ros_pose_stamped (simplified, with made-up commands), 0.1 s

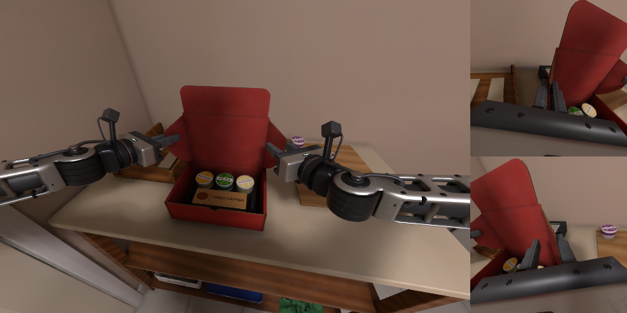R 490 -36 205, 86 48 -18, 49 -87 0, 34. L 486 262 204, 90 -40 -17, -41 -91 0, 8. Base. Head 10 38. Camera 125 15 442, 78 14 -61, 17 -98 0
right_pose: {position: {x: 0.4902, y: -0.0361, z: 0.2050}, orientation: {x: -0.742, y: -0.193, z: -0.620, w: 0.164}}
right_gripper: {position: 0.0341}
left_pose: {position: {x: 0.4862, y: 0.2623, z: 0.2037}, orientation: {x: 0.749, y: -0.160, z: 0.629, w: 0.134}}
left_gripper: {position: 0.0079}
base: {forward: 0.0000, left: 0.0000, turn_left: 0.000}
head: {pan: 0.174, tilt: 0.662}

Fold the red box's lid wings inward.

right_pose: {position: {x: 0.4831, y: -0.0590, z: 0.2090}, orientation: {x: -0.717, y: -0.273, z: -0.599, w: 0.231}}
right_gripper: {position: 0.0340}
left_pose: {position: {x: 0.4850, y: 0.2658, z: 0.2057}, orientation: {x: 0.743, y: -0.186, z: 0.624, w: 0.156}}
left_gripper: {position: 0.0259}
base: {forward: -0.0001, left: 0.0000, turn_left: 0.000}
